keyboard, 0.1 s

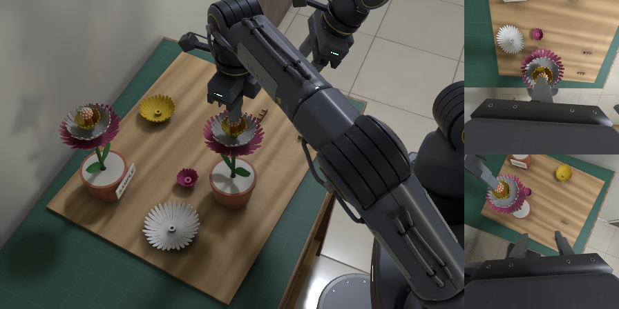R 133 796 790, -42 91 -1, -2 0 100, 54. L 5 805 688, -1 100 1, 48 0 88, 0. Base. Camera 1087, 0 80 59, 100 0 0

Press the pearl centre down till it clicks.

L> r5 w1 z40
